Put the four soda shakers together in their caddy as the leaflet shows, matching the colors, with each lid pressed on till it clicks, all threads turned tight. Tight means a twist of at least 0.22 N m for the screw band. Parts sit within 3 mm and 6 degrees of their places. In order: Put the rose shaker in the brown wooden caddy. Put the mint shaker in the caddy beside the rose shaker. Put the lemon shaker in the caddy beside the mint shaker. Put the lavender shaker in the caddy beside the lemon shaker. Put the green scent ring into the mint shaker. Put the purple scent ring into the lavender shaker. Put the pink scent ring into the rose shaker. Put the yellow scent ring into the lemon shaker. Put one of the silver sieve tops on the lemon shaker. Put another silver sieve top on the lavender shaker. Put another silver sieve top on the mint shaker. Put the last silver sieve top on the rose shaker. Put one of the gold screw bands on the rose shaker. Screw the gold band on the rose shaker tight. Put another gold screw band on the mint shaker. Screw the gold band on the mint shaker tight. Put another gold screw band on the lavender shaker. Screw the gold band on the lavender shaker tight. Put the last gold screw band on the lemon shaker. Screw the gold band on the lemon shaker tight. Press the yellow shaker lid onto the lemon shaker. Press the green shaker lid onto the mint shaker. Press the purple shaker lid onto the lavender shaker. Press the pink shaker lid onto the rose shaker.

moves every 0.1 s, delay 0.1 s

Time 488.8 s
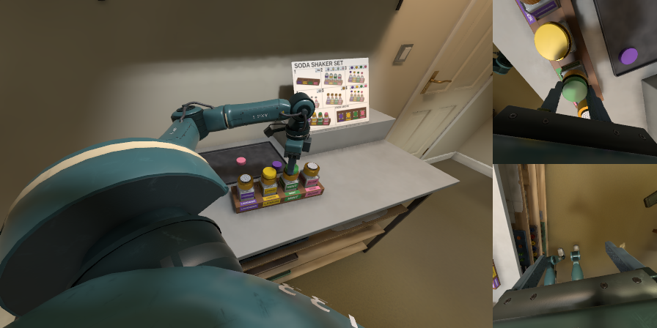C540 R632559256500600500559500419110e612515184 L541596358503600500537499593045e465551355 E554540

L499505500
L499507500
hold
hold
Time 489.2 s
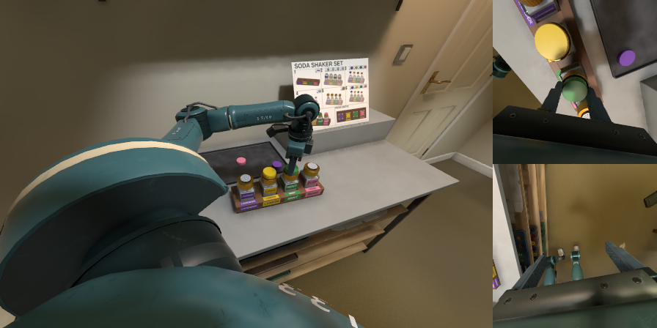C540 R632559256500600500559500419110e612515184 L541596358501600502537498593045e466551355 E554540

L499503500
L499500500
L499496500
L499493500
hold
L500497500
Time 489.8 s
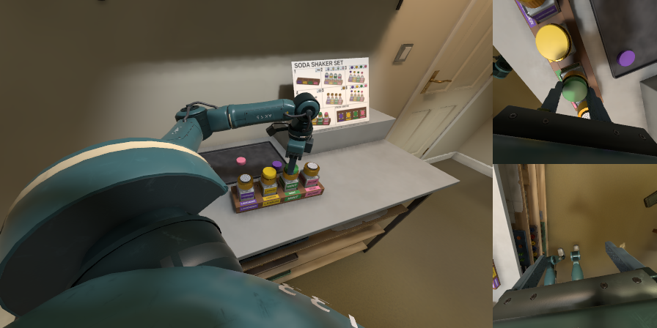C540 R632559256500600500559500419110e612515184 L541595358501600501537498593045e466550355 E554540

hold
hold
L500501500
L500504500500500501512
L500504500
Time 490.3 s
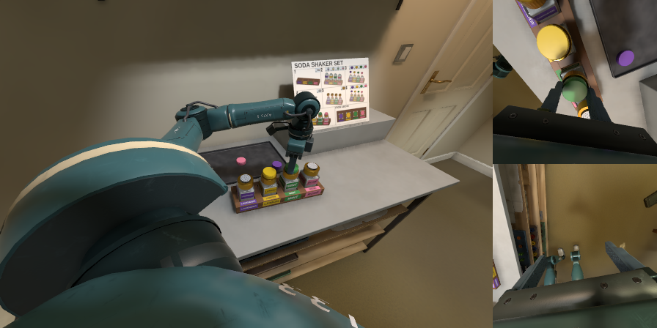C540 R632559256500600500559500419110e612515184 L541595358501600501537499593045e467551355 E554540

L500501500500500500500
hold
hold
hold
L499492502
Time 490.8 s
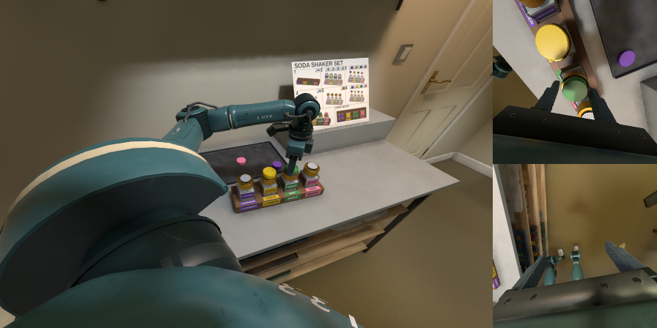C540 R632559256500600500559500419110e612515184 L541596358500600501537499593057e467551355 E554540

L499483505500500500503
L498482517500502500500
L497487531500505500500
L496497541500508500500
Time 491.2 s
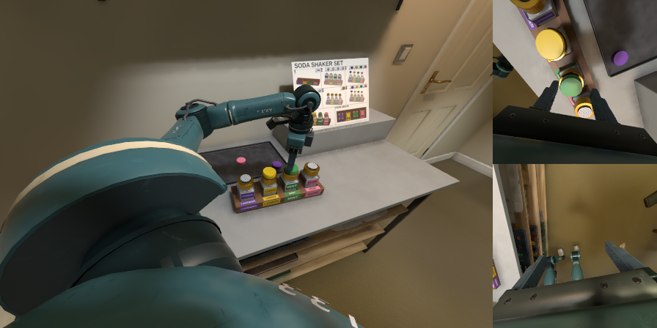C540 R632559256500600500559500419110e612515184 L540590364500600501539499592060e467548355 E554540

L496505545500510500500
L495512546500510500500
L495518544500510500500
L496525541500510500500
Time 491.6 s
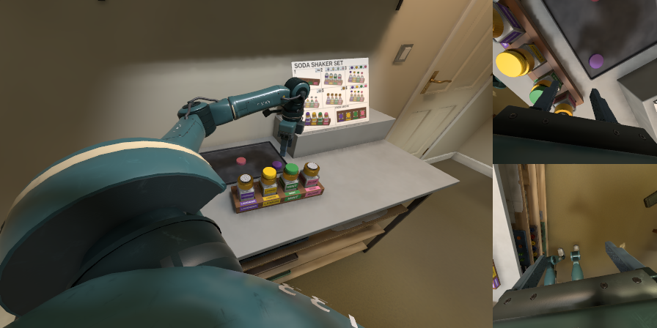C540 R632559256500600500559500419110e612515184 L538593383500600500552500585060e470549355 E554540

L497531535501510500500
L498539522
L499543510501502500500
L500538504
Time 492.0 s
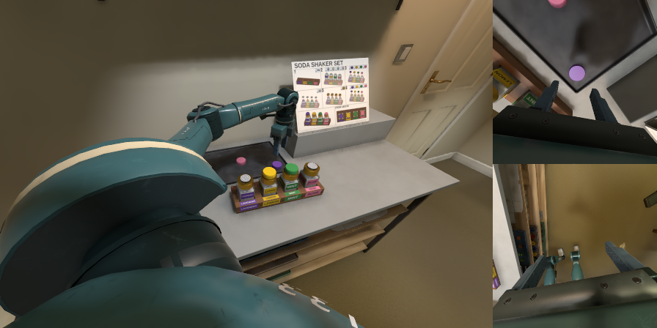C540 R632559256500600500559500419110e612515184 L537608396500600500561500579060e475554354 E554540

L501527501
L500514499
hold
hold
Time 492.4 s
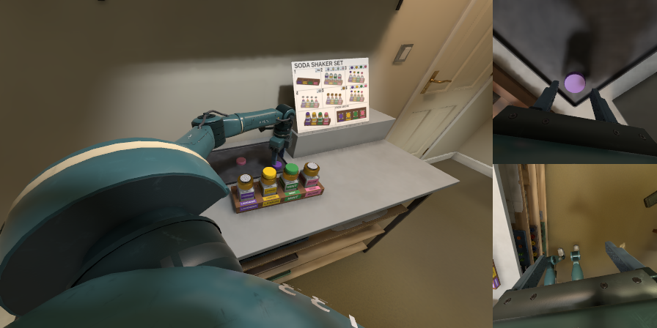C540 R632559256500600500559500419110e612515184 L537617396500600500562500579060e475556354 E554540

hold
L500509501500497500500
L500517501500494500500
L501518501500495500500
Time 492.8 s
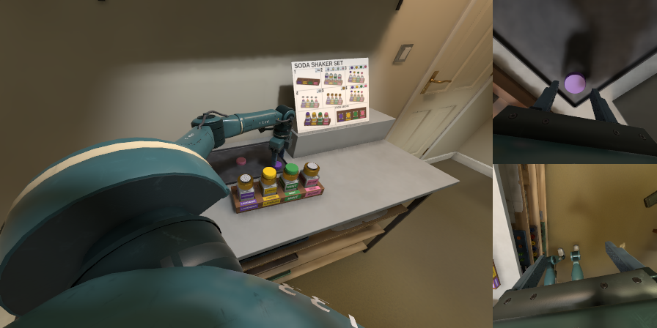C540 R632559256500600500559500419110e612515184 L537620396500600500559500581060e476558354 E554540

L501513501500497500500
L500507500
L500502500
hold
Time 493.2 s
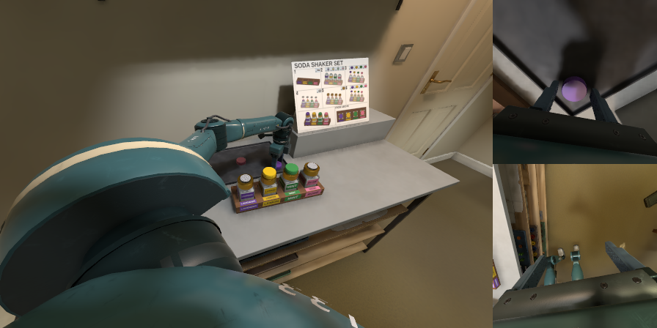C540 R632559256500600500559500419110e612515184 L537625396500600500556500583060e477559353 E554540

L500500500
L500500500500500500472
hold
hold
hold
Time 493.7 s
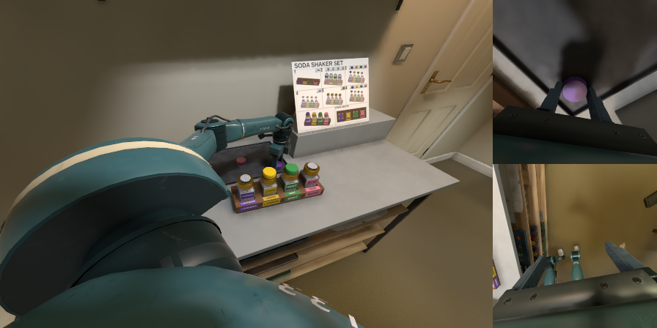C540 R632559256500600500559500419110e612515184 L537625396500600500556500583045e477559353 E554540

L500498500500500500490
L500489500500500500490
L499477499500500500490
L497465497
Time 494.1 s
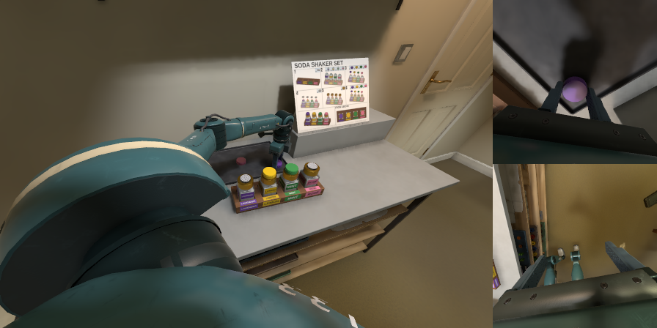C540 R632559256500600500559500419110e612515184 L537620396500600500556500583044e476557354 E554540

L494458492
L484460482499498500500
L474466472499495500500
L468471467499494501500
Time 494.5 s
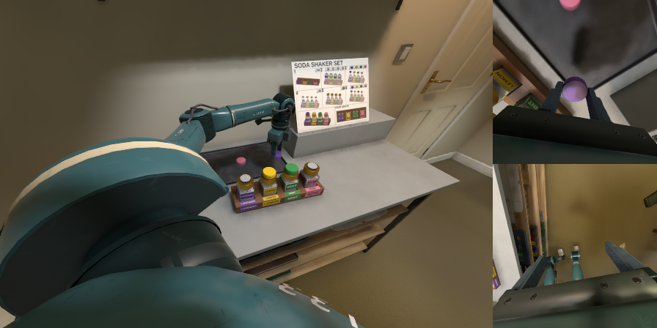C540 R632559256500600500559500419110e612515184 L530602389501600501553499585044e463551355 E554540

L467475464499493501500
L466477462499493500500
L465479462498494500500
L465483462498493500500
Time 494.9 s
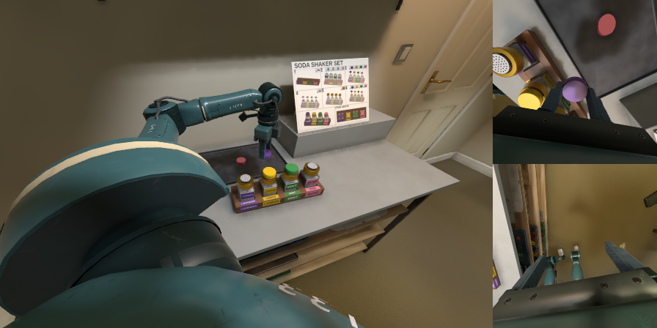C540 R632559256500600500559500419110e612515184 L515591373500600501544499590044e444545351 E554540

L465489461499493501500
L464497460499493501500
L464503461499494500500
L471508468498495500500
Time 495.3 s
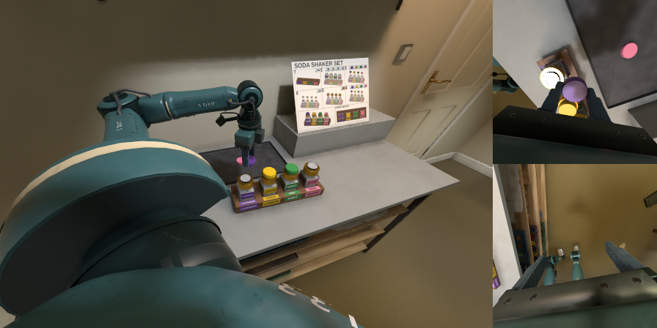C540 R632559256500600500559500419110e612515184 L499589356500600501535499594044e426537341 E554540

L480510478e478491483
L490507489499499500500e490498491
hold
L500501499
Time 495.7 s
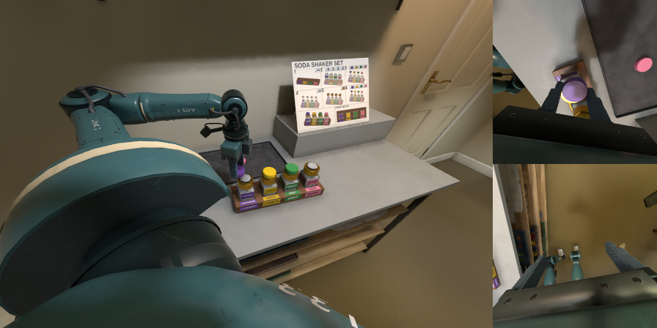C540 R632559256500600500559500419110e612515184 L494591350500600500533500595044e420535336 E554540

hold
L501500500500500499500
L507501498498500494500
L512503496497499488500
L512504497497499485500
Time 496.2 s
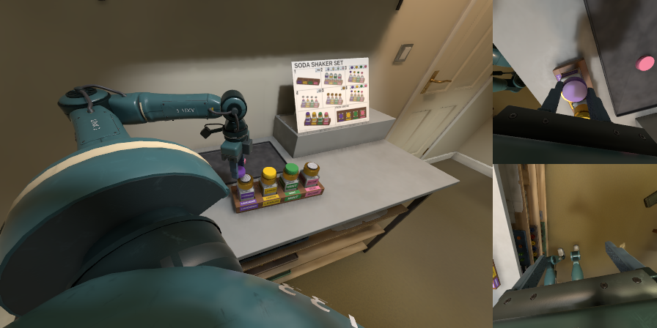C540 R632559256500600500559500419110e612515184 L496592349506600498532500595044e419534335 E554540

L509504497497500486500
L505504498498500491500
L502504499
L503503499
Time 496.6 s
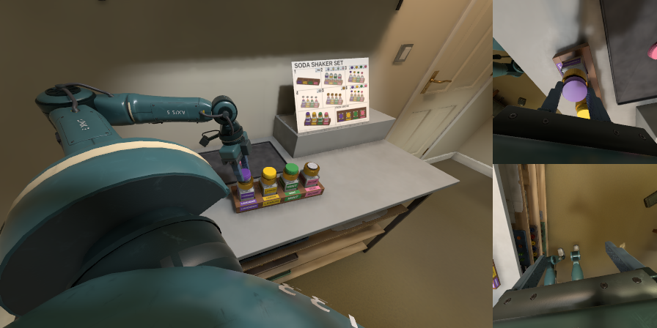C540 R632559256500600500559500419110e612515184 L499594348523597494532498595044e415532331 E554540

L505501499500500501500
L503501499501500504500
L501503499502500507500
L501503499503501511500
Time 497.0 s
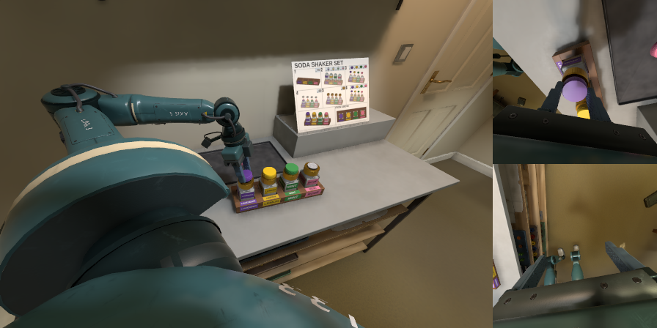C540 R632559256500600500559500419110e612515184 L500595348518598496532498595044e418534334 E554540

L501502500504501513500
L500503500504500510500
L499503500502499506500
L499505500501500503500
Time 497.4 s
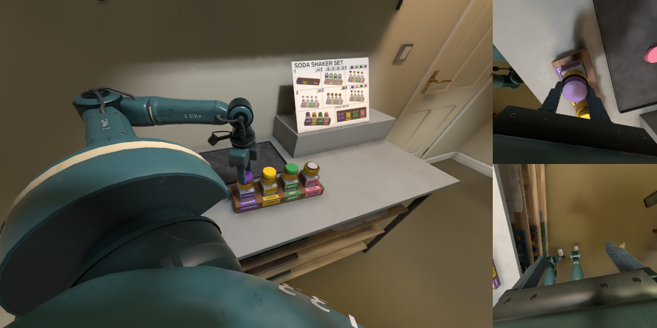C540 R632559256500600500559500419110e612515184 L500596348503600501532498595044e425537340 E554540

L500508501
hold
hold
L500504500
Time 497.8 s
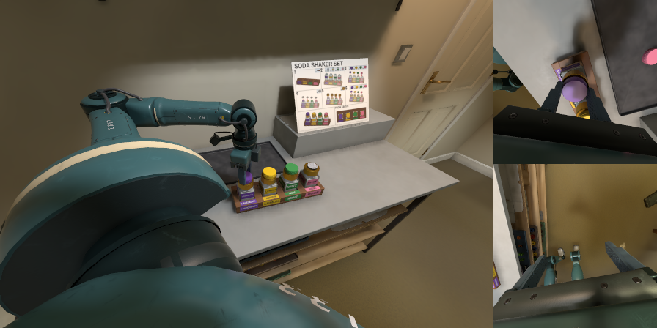C540 R632559256500600501559500419110e612515184 L500596348501600501532498595044e425537341 E554540

L500501500
L500497501
L500494500
L500494500
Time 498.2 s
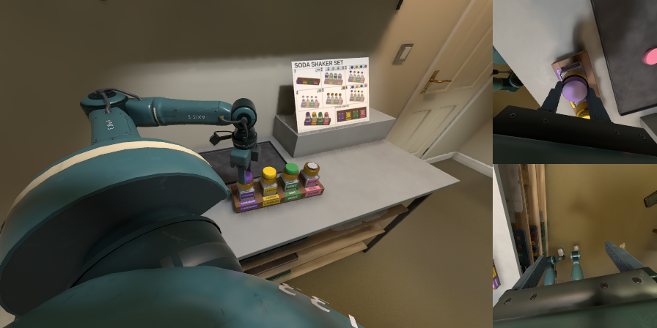C540 R632559256500600500559500419110e612515184 L500595347501600501533499595044e425537340 E554540

hold
hold
hold
L500501500
L500504500500500500513
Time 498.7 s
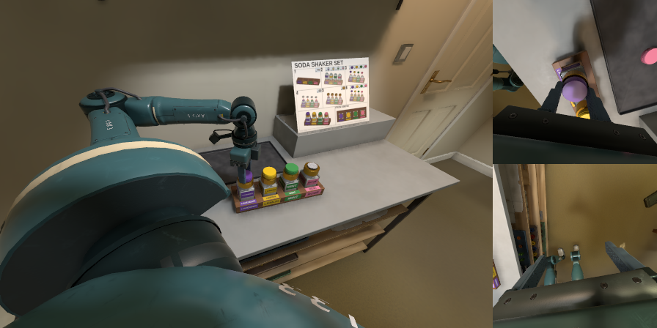C540 R632559256500600500559500419110e612515184 L500594348501600501533498595044e425537340 E554540

hold
hold
hold
hold
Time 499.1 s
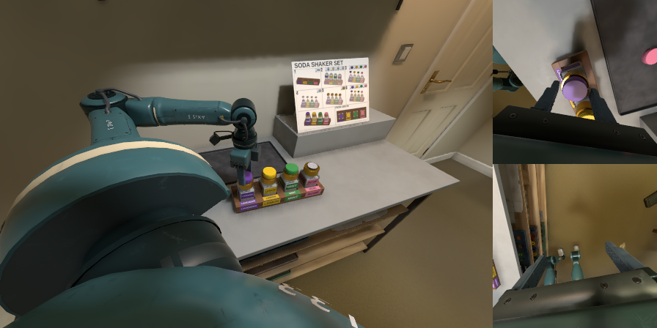C540 R632559256500600500559500419110e612515184 L500595348501600501533498595057e425537340 E554540

hold
L500491503
L499482508
L497484523500500500503
L496492539
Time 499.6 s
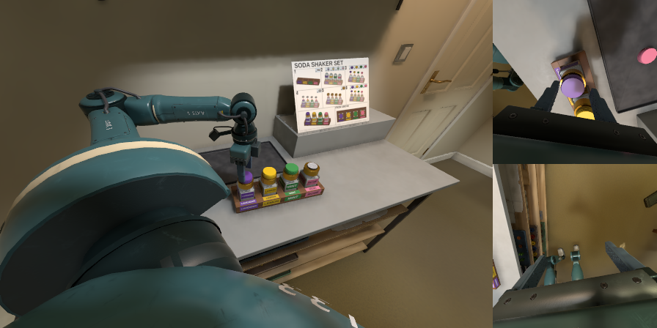C540 R632559256500600500559500419110e612515184 L500591351501600501533498595058e425537340 E554540

L495504548
L495515548
L495523547
L495528546
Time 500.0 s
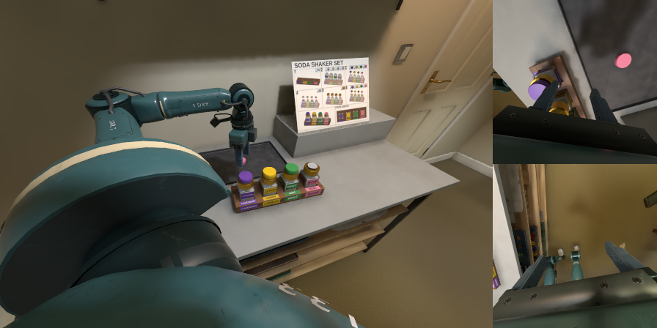C540 R632559256500600500559500419110e612515184 L498594371501600501532499595060e429539343 E554540

L496531545
L496532543500500500500
L496533542
L496532541501500501500e523511511
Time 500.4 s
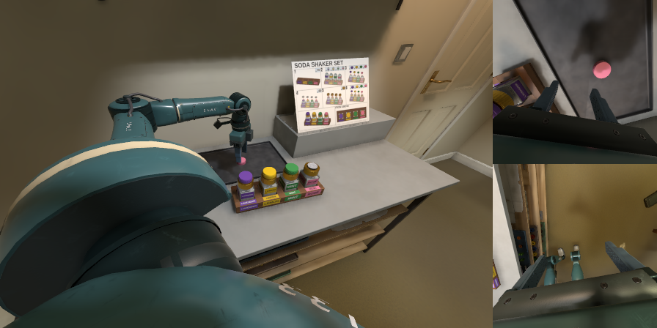C540 R632559256500600500559500419110e612515184 L496607391501600499532500595060e437545348 E554540

L496526533
L498518524
L499511512
hold
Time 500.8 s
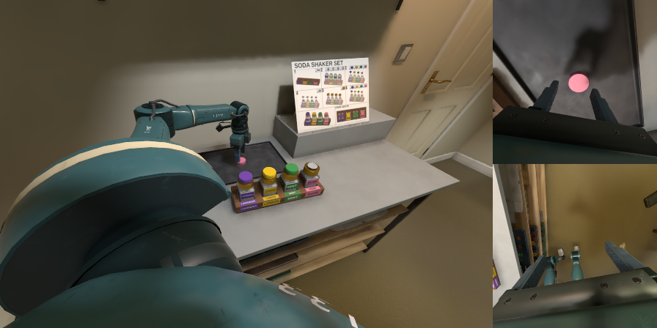C540 R632559256500600500559500419110e612515184 L494617403500600499532500595060e444548350 E554540

hold
hold
L501508501
L501516501
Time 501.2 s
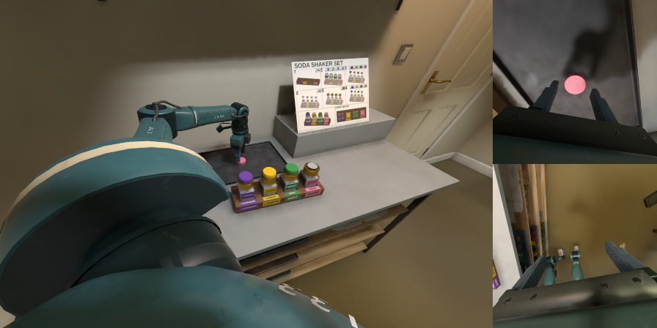C540 R632559256500600500559500419110e612515184 L495618404500600500532500595060e445548351 E554540

L501517501
L500513500
hold
L500502500
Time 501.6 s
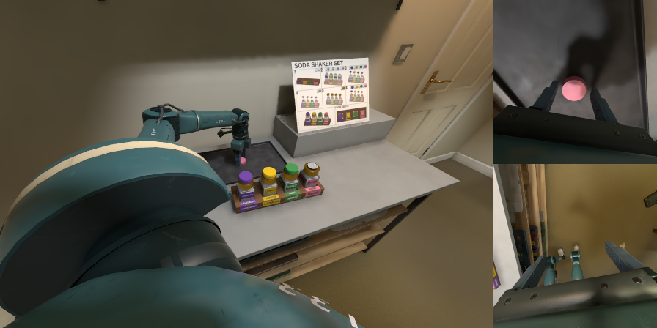C540 R632559256500600500559500419110e612515184 L495624404500600500532500595060e446550351 E554540

hold
hold
L500500500500500500472
hold
hold
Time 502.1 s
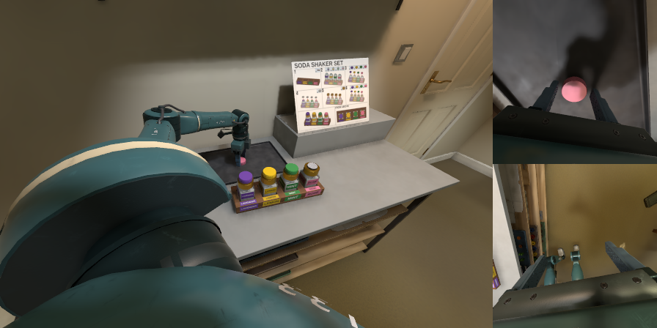C540 R632559256500600500559500419110e612515184 L495624404500600500532500595055e446550351 E554540

hold
hold
hold
L500498500500500500490
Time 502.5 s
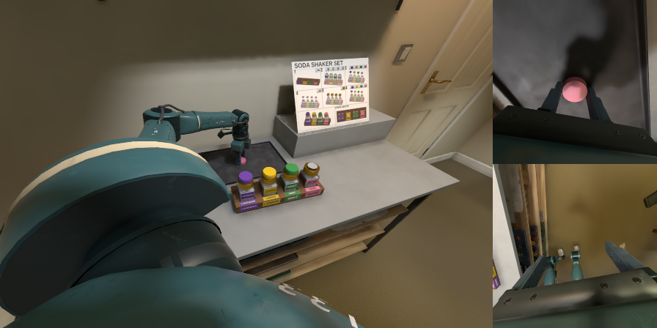C540 R632559256500600500559500419110e612515184 L495624404500600500532500595044e446550351 E554540

L500490500
L502481499
L510472493
L520467487
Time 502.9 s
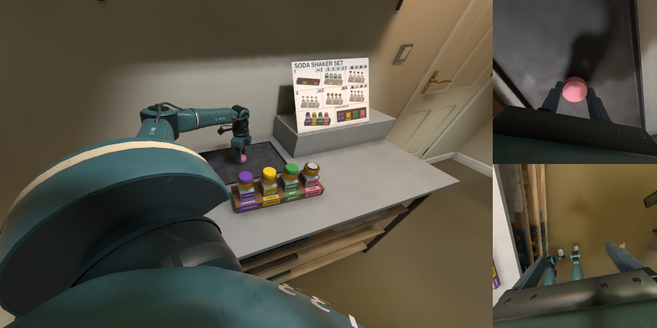C540 R632559256500600500559500419110e612515184 L497617403500600500532500595044e445548351 E554540

L528468481
L534472478
L536476477499499500500
L538477476
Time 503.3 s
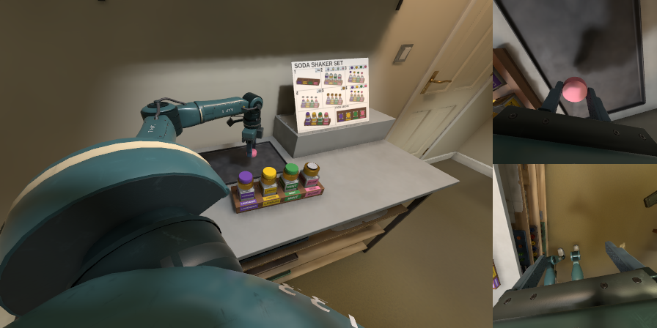C540 R632559256500600500559500419110e612515184 L511604394500600500532500595044e449547352 E554540

L538477475
L538478475500499500500
L538479475
L539481475
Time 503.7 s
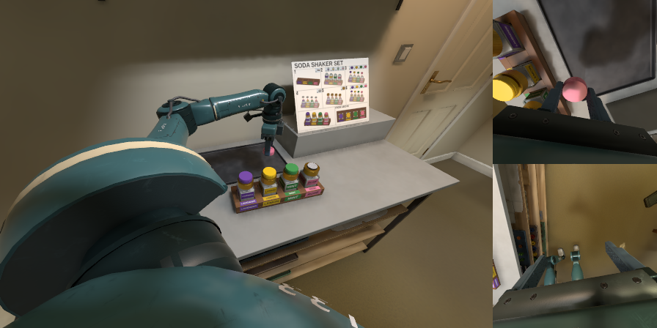C540 R632559256500600500559500419110e612515184 L528594383500600500530500595044e459547354 E554540

L539483475500499501500
L540486475
L541492474
L539499475
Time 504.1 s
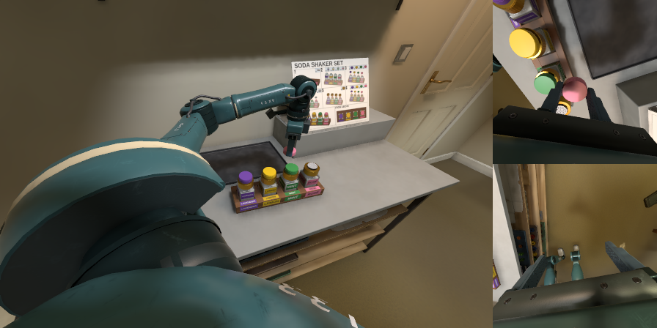C540 R632559256500600500559500419110e612515184 L546588371499600500529500596044e474547355 E554540

L529507481
L517513489
L507511495
hold
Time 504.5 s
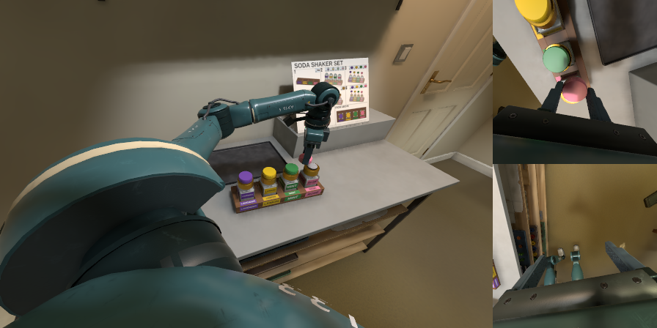C540 R632559256500600500559500419110e612515184 L554592365500600500529500596044e482549354 E554540

hold
hold
L508501498498499494500
L514503496497499487500e490502501
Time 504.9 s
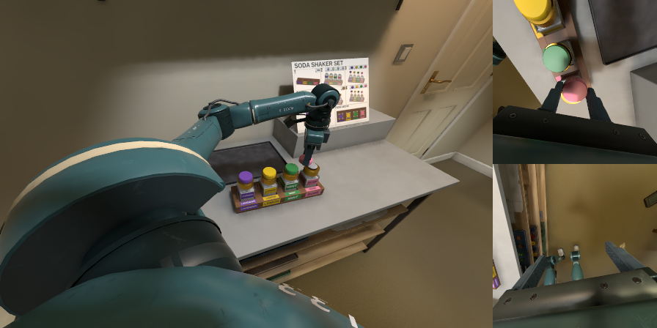C540 R632559256500600500559500419110e612515184 L556592365503600499529500596044e481550355 E554540

L513504496496500485500
L509504498496500486500
L505504499498500492500
L503504500
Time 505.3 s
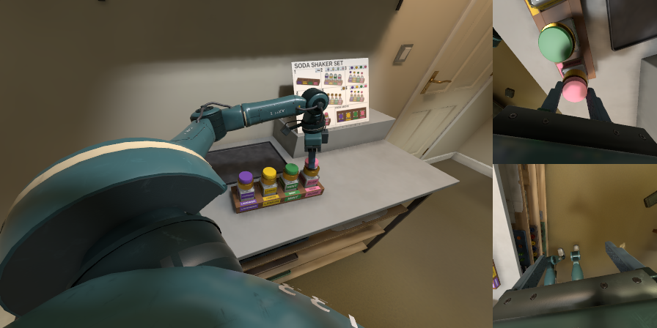C540 R632559256500600500559500419110e613515184 L560594364522597494528499596044e476551355 E554540

L504503499
L505501498
L503501499501500503500
L501502500502500507500
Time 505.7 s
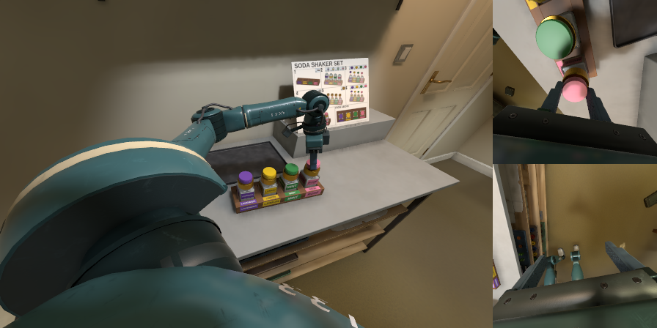C540 R632559256500600500559500419110e613515184 L562595363520598495528499596044e478552355 E554540

L501503500503500511500
L500502500504500513500
L499502500504500511500
L499502500502500506500
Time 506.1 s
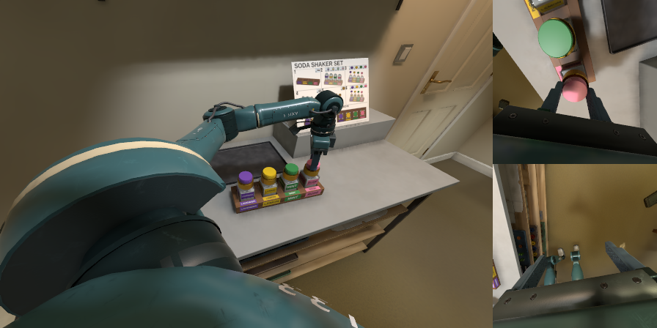C540 R632559256500600500559500419110e612515184 L561596363503600500529499596044e486550354 E554540

L500504500501500502500
L500506500
L500507500
L500506500
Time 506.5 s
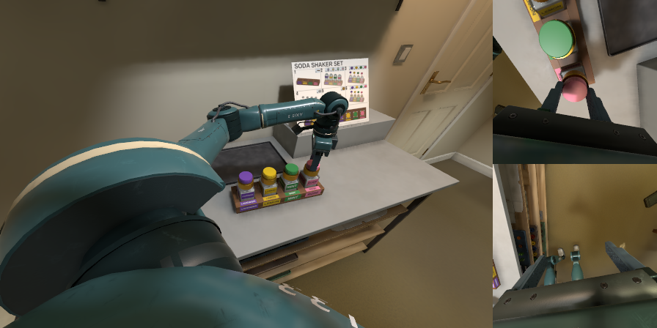C540 R632559256500600501559500419110e613515184 L562597364501600501529498596044e488550354 E554540

L500504500
L500500500
L500496500
L500493500500500500500
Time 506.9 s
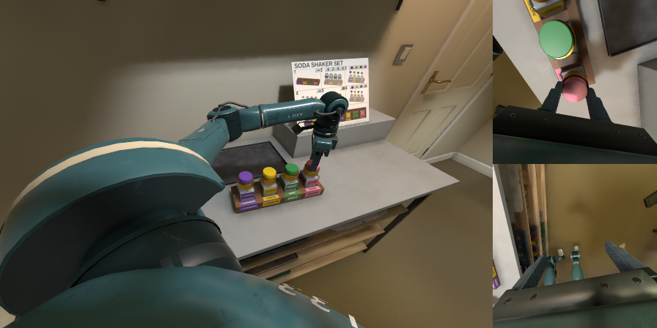C540 R632559256500600500559500419110e612515184 L561596363501600501529499596044e487550353 E554540

L500493500
hold
hold
hold
L500501500
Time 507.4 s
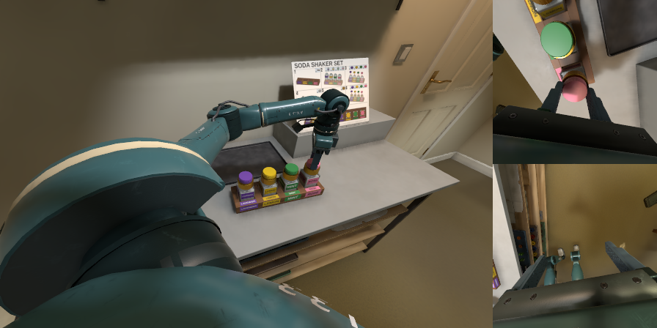C540 R632559256500600500559500419110e612515184 L561595363501600500529499596044e488550353 E554540

L500504500500500500512
hold
L500501500
hold
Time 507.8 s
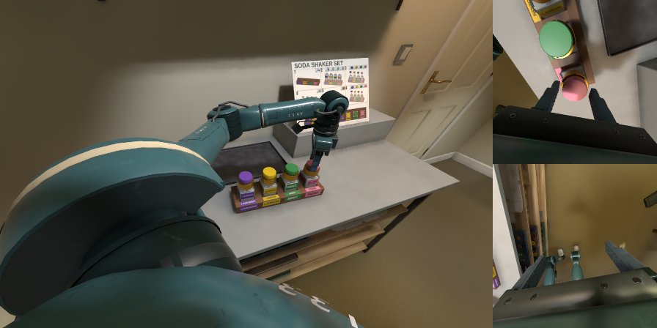C540 R632559256500600500559500419110e612515184 L561596363501600501529499596056e488550353 E554540

hold
hold
L500492500
L500483499
L499472498
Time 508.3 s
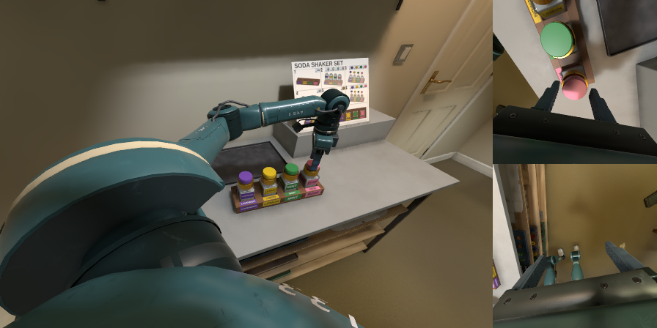C540 R632559256500600500559500419110e612515184 L561593363501600500529499596056e488549354 E554540

L497465497
L492462491
L486464484500500501500e489477504
L480469479e482473503
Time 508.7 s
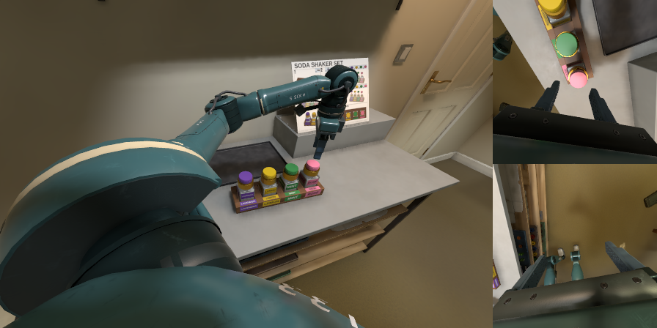C540 R632559256500600500559500419110e612515184 L558577359500600501529499596056e486541354 E554540

L478475477e479477502
L481482480e484481501
L487488486
L493494493
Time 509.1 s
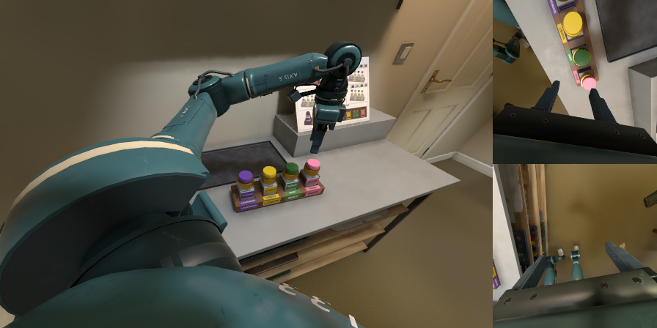C540 R632559256500600501559500419110e612515184 L550568351500600501529499596056e478533355 E554540

L498499498
hold
hold
hold
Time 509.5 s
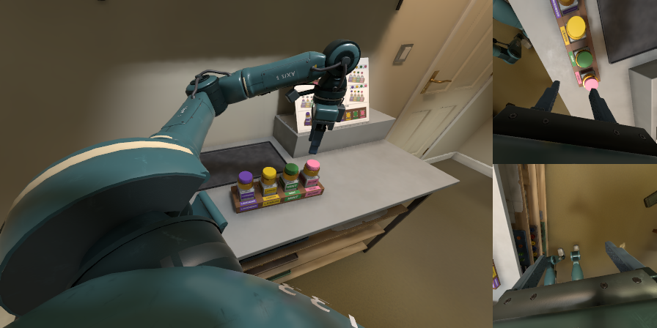C540 R632559256500600500559500419110e612515184 L550567350500600501529499596056e478533355 E554540

hold
hold
hold
hold
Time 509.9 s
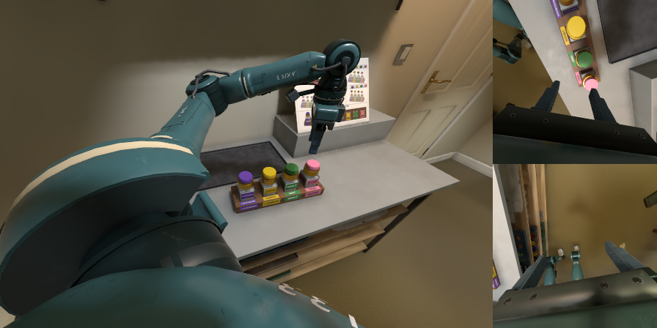C540 R632559256500600500559500419110e612515184 L550567350500600501529499596056e478533355 E554540

hold
hold
